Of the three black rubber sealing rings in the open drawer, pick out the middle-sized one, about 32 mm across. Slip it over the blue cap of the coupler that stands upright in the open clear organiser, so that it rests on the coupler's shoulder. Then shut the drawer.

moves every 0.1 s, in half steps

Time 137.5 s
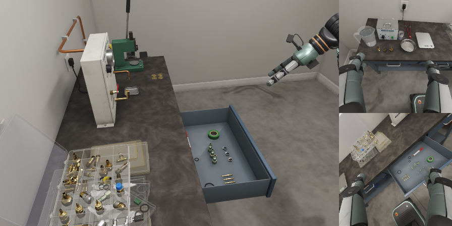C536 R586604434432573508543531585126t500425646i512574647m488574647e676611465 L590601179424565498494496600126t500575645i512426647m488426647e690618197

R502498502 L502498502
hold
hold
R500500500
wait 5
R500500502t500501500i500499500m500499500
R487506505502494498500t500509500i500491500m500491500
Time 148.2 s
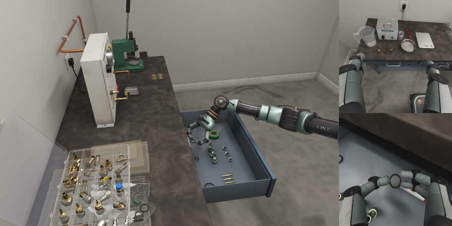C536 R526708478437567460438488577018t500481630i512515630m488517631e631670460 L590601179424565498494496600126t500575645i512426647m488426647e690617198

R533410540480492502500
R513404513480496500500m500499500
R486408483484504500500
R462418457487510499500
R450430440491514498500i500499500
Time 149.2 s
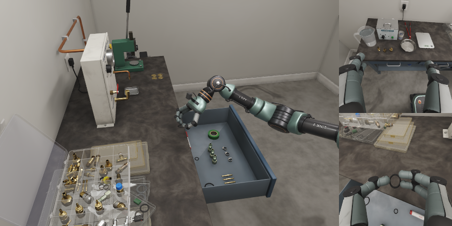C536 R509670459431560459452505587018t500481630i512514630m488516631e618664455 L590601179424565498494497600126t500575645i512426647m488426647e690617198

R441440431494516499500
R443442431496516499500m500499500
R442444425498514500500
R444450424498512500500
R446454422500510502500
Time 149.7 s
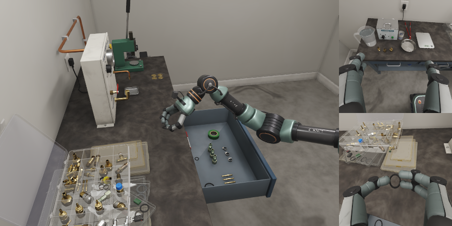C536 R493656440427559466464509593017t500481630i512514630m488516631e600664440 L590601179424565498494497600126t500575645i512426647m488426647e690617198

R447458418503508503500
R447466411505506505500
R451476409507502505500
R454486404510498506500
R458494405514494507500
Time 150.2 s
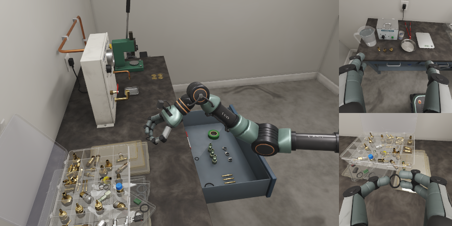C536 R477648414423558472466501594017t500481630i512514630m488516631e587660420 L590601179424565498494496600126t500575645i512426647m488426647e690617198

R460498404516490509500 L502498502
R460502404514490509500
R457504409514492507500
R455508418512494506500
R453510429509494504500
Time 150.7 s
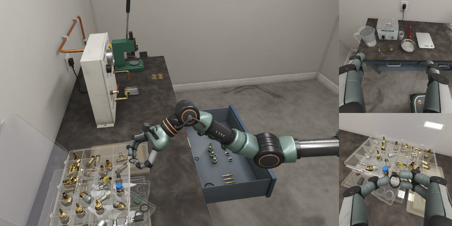C536 R466650391422557473460488591017t500481630i512514630m488516631e581655402 L590601179424565498494496600126t500575645i512426647m488426647e690617198

R456512440505496503500
R460510451503498503500
R467510460503498503500
R472510467
R485516477502500502500
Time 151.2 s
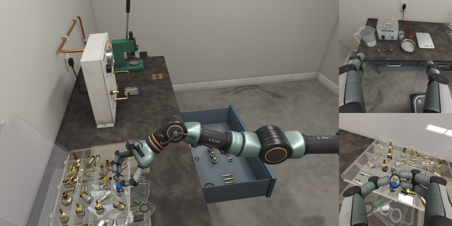C536 R455653377422556473457484589017t500481630i512514630m488516631e578639393 L590601179424565498494496600126t500575645i512426647m488426647e690617198

R493520489
R499518496
hold
hold
hold
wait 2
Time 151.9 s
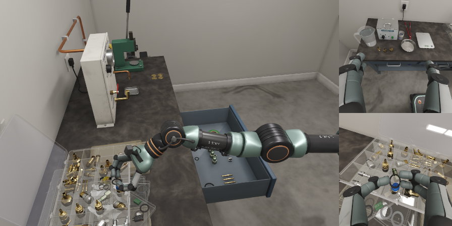C536 R454656376422556474458483589017t500481630i512514630m488516631e578636391 L590601179424565498494496600126t500575645i512426647m488426647e690617198

R507498505
hold
R505500505
hold
hold
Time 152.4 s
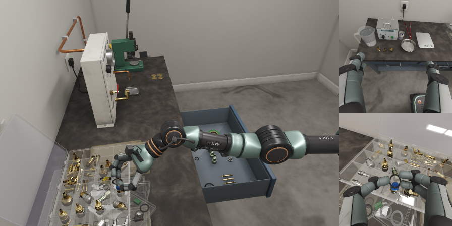C536 R454656377422556474458483589017t500481630i512514630m488516631e578638392 L590601179424565498494496600126t500575645i512426647m488426647e690617198

R507498503
R518498508500498500500
R533498517502496498500t500501499
R549496526503494495500
R562494531503492495500
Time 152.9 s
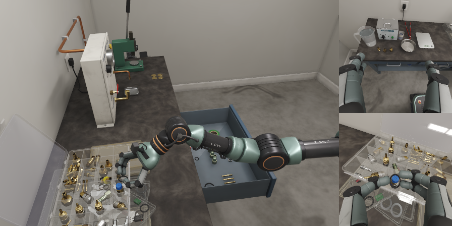C536 R460656379423558472455482588017t500481629i512514630m488516631e579651394 L590601179424565498494496600126t500575645i512426647m488426647e690617198

R574496537503488495500t500501500
R583498543503486493500
R587506548504486491500
R579520552506484490500
R565536551506484490500
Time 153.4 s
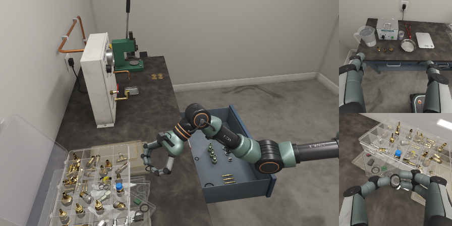C536 R481658390431564467444482581017t500481629i512514630m488516631e585668407 L590601179424565498494496600126t500575645i512426647m488426647e690617198

R550552548506484490500
R533562546505484493500
R521568540505486493500
R514568536505488493500
R511564530505488495500
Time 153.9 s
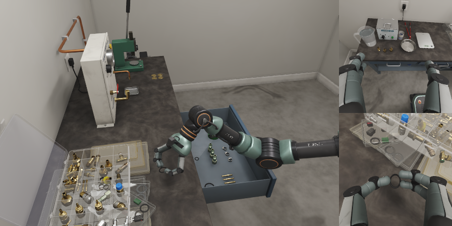C536 R490675401440570461433482572017t500481629i512514630m488516631e592675417 L590601179424565498494496600126t500575645i512426647m488426647e690617198

R510556524503492497500
R507548513502496498500
R503536503
R502526500
R502516502
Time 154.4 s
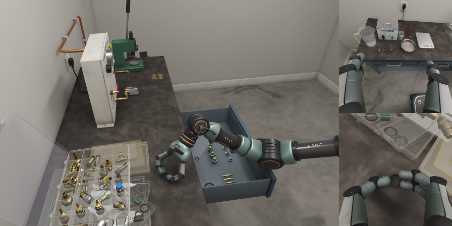C536 R491687404443572460430482569017t500481629i512514630m488516631e595679420 L590601179424565498494496600126t500575645i512426647m488426647e690617198

R500506502
hold
hold
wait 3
R500498500
hold
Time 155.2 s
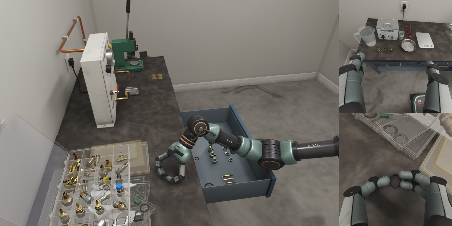C536 R490688404443572460430482569017t500481630i512514630m488516631e595679419 L590601179424565498494496600126t500575645i512426647m488426647e690617198

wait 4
Rt500499500i500501500m500501500
Rt500497500i500503500m500503500
hold
Rt500499500i500504500
hold
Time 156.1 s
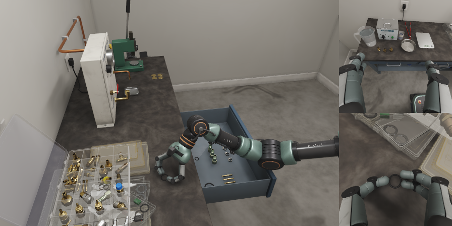C536 R490688404443572460430482569022t500479630i512517630m488519631e595679419 L590601179424565498494496600126t500575645i512426647m488426647e690617198

hold
hold
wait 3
R502496500
R502494500
R502488502
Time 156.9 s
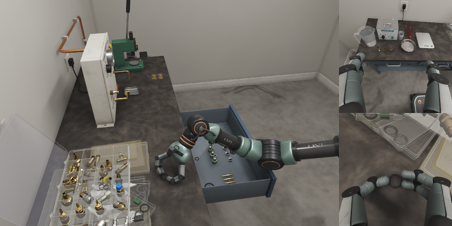C536 R490687403443572460430482569023t500479630i512519630m488519631e595679419 L590601179424565498494496600126t500575645i512426647m488426647e690617198

R500484502t500501500
R500480502
R502480502
R502486502
hold
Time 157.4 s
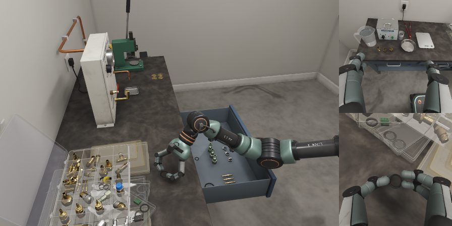C536 R490683404443572460430482569022t500480630i512519630m488519631e594677419 L590601179424565498494496600126t500575645i512426647m488426647e690617198

hold
R500482498500502502500
R495464497498504502500
R492442494497506503500
R490428490497508503500
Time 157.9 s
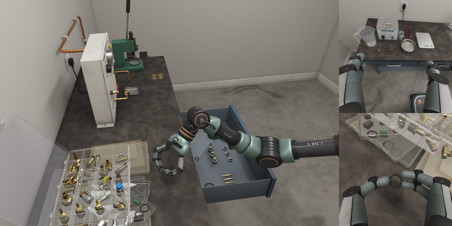C536 R489674402440570461432482572022t500480630i512519630m488519631e592675418 L590601179424565498494496600126t500575645i512426647m488426647e690617198

R482416486497510505500
R477418481495510507500
R465428473494512508500
R453442465494514508500
R443462457495514507500
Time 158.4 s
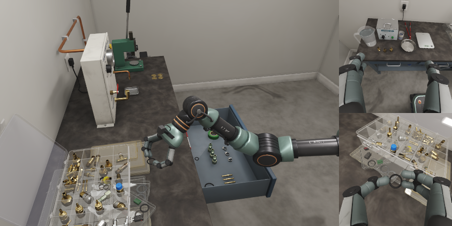C536 R480657396433566464441482578022t500480630i512519630m488519631e585663410 L590601179424565498494496600126t500575645i512426647m488426647e690617198

R438480452495514507500
R436492451496514509500
R436496453494514510500
R436500453494514510500
R439502456496512509500
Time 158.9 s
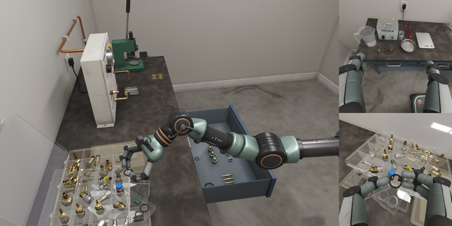C536 R461655382424559471453483586022t500480630i512519630m488519631e579651397 L590601179424565498494496600126t500575645i512426647m488426647e690617198

R451508464497510507500
R466514475497508505500
R485520487
R498522500500502502500
R503522503
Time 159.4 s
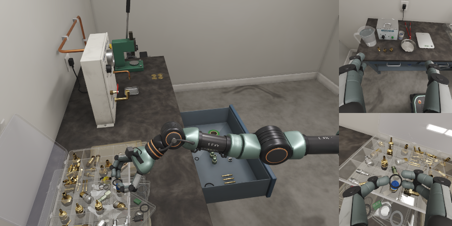C536 R454659377422556474457482589022t500480630i512519630m488519631e578639392 L590601179424565498494496600126t500575645i512426647m488426647e690617198

R505516503
R504506501
hold
hold
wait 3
R505498503
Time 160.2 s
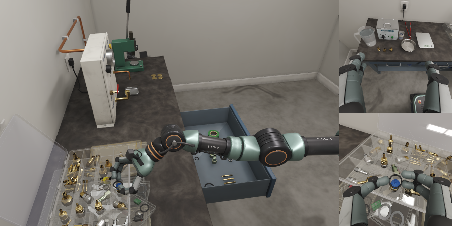C536 R454661377422556474457482589022t500480630i512519630m488519631e578642392 L590601179424565498494496600126t500575645i512426647m488426647e690617198

R507498505
hold
hold
hold
Rt500496500i500503500m500503500
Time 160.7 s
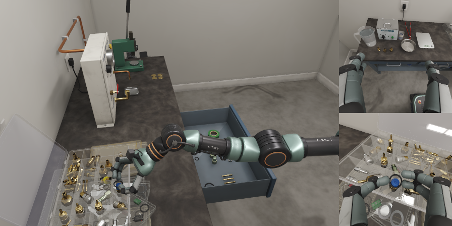C536 R454661377422556474458482589022t500480630i512519630m488519631e578643392 L590601179424565498494496600126t500575645i512426647m488426647e690617198

hold
Rt500497500i500503500
hold
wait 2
L503496503e495502497
R504490501 L503490503e495496497
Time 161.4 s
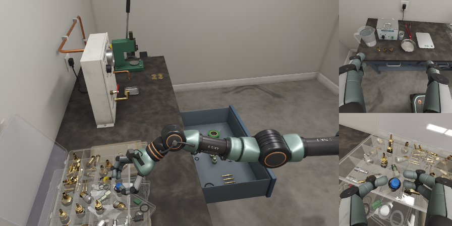C536 R454661377422556474458482589029t500476630i512522631m488522631e578643392 L590601179424565498494496600126t500575645i512426647m488426647e690617197

R504482501e500480500 L502482502e498484498
R505472503e500472500 L502472502e500472500
R505464503e500462500 L505464503e500464500
R505456503e500454500 L505456503e503452503
R505450503e500448498 L503448503e508438508
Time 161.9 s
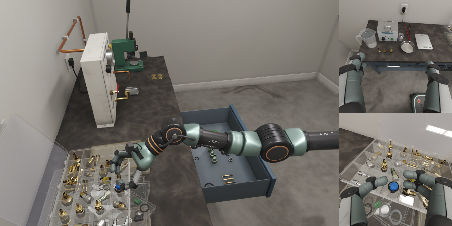C536 R454653377422556474457482589029t500476630i512522631m488522631e578636392 L590594179424565498494496600126t500575645i512426647m488426647e690610198

R502444502e500444498 L503444503e508430510
R505452503e500450500 L503452503e503446505
R504458501e500456500 L501458504e498458500
R502460502e500456500 L500458502e498460498
R502456502e500454500 L502456502e498458498
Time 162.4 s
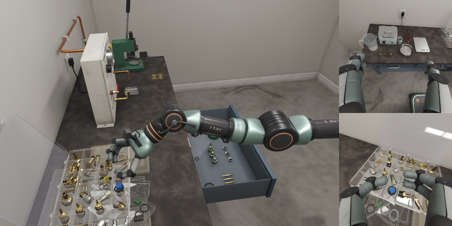C536 R454641377421556474458482589029t500476630i512522631m488522631e578623392 L590581179424565498494496600126t500575645i512426647m488426647e692595199

R505456503e500456500 L505456503e500456500
R505458503e500456500 L503456503e500458500
R505454503e500454500 L503454503e498456500
R505454503e500454500 L503454503e498454500
R505454503e500452500 L503454503e500452502
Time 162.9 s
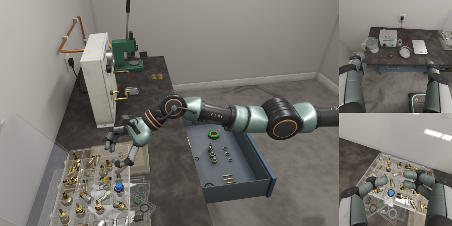C536 R454629377422556474458482589029t500476630i512522631m488522631e578612392 L590569179424565498494496600126t500575645i512426647m488426647e691584199

R505456503e500454500 L503456503e498456500
R505454503e500452500 L503454503e500454500
R504456501e500452500 L503454503e500454502
R504456501e500452498 L502456502e498456500
R505456503e500454500 L503458503e498458500
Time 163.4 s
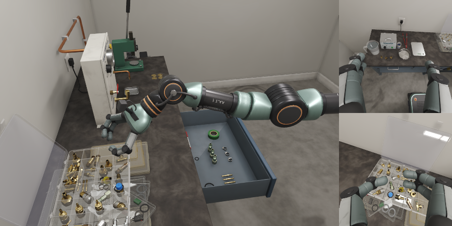C536 R454617377422556474457482589029t500476630i512522631m488522631e578600392 L590558179424565498494496600126t500575645i512426647m488426647e691572199

R505456503e500454500 L503456503e500454502
R505454503e500452500 L503454503e500452502
R505458503e500454500 L505456503e498458500
R505460503e500456500 L503458503e498462498
R504454501e500452500 L503454503e498454500
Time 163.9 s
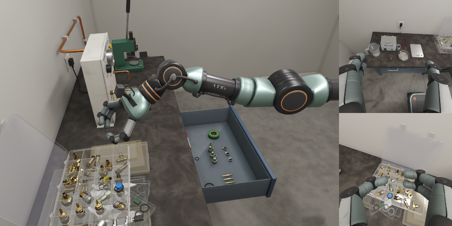C536 R454606377422556474457482589029t500476630i512522631m488522631e578589392 L590546179424565498494496600126t500575645i512426647m488426647e691561199

R504452501e500452500 L503454503e500452500
R505456503e500454500 L503456503e500456500
R505456503e500454500 L503456503e500456500
R505458503e500456500 L503458503e498462498
R505464503e500460500 L503464503e490476492
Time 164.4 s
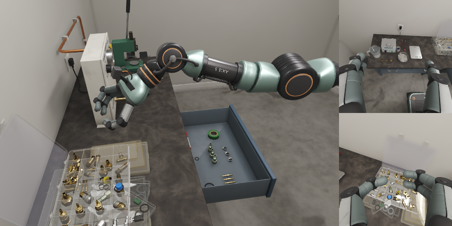C536 R454594377421556474458482589029t500476630i512522631m488522631e578577392 L590535178424565498494496600126t500575645i512426647m488426647e691549199

R505474503e500468500 L503474503e488488490
R505486503 L503484503e493492495
R504494501
hold
hold
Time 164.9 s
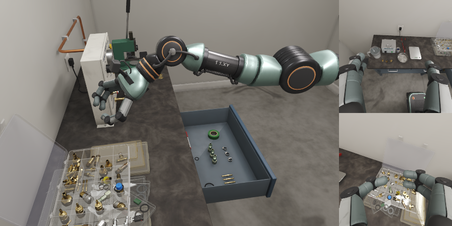C536 R454591377422556474458482589029t500476630i512522631m488522631e578573392 L590532179424565498494496600126t500575645i512426647m488426647e690548197

hold
R518508508498498500500 L505496503
R531522511496496499500
R547542518495494497500
R558550522493492497500
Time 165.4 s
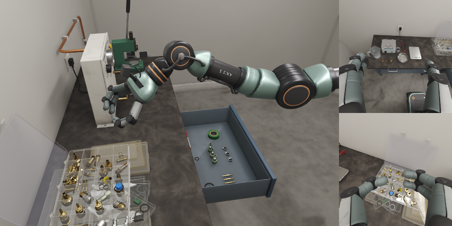C536 R461598379423556470454485588029t500476630i512522631m488522631e581587395 L590531178424565498494496600126t500575645i512426647m488426647e690548197

R571564525491490496500
R576568526491490496500
R579572525491490496500 L505498503
R583572524493492495500
R581568523493494495500
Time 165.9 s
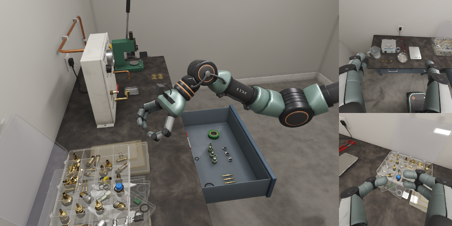C536 R479615384427557461448492585029t500476630i512522631m488522631e595614407 L590531179424565498494496600126t500575645i512426647m488426647e690548197

R583570522493496495500
R583568522493498495500
R587570522
R586566520495504497500
R588566517495506497500
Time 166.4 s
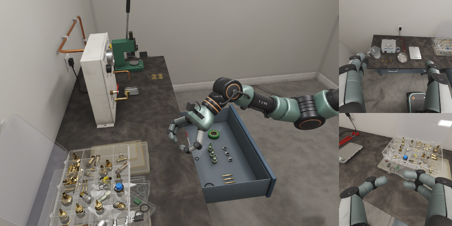C536 R504635390429557458448499585029t500476630i512522631m488522631e617630420 L590531179424565498494496600126t500575645i512426647m488426647e690548197

R589564515498510498500
R589560513498512498500
R591558512498514498500
R595560512500516500500
R596558509502516498500
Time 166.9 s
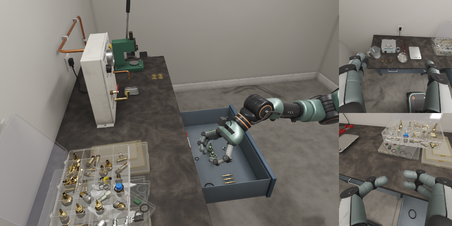C536 R526651392426557465458500591029t500476630i512522631m488522631e645636432 L590531179424565498494496600126t500575645i512426647m488426647e690548197

R594556510502512498500
R592554510500508498500
R597556511499506496500
R594552510501504494500
R598554509501500494500
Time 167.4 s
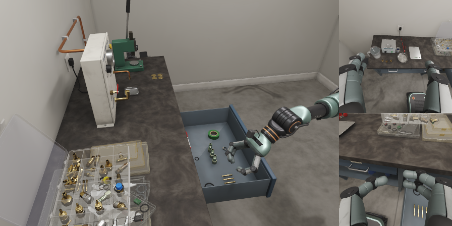C536 R554667395425560472465501594029t500476630i512522631m488522631e669631440 L590531179424565498494496600126t500575645i512426647m488426647e690547197

R598554507501498494500
R598552509502496491500
R596548509502492491500
R598550509502490491500
R600550506502490491500
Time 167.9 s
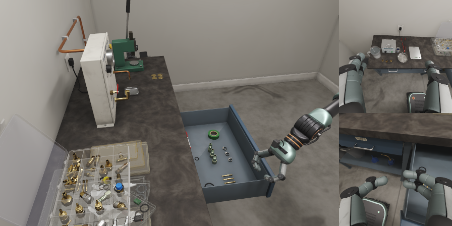C536 R580681396432566469460502592029t500476630i512522631m488522631e686618448 L590531179424565498494496600126t500575645i512426647m488426647e690547197

R596548507502490491500
R598548507502488489500
R598548507502488489500
R599552511502488491500
R591554514504492491500
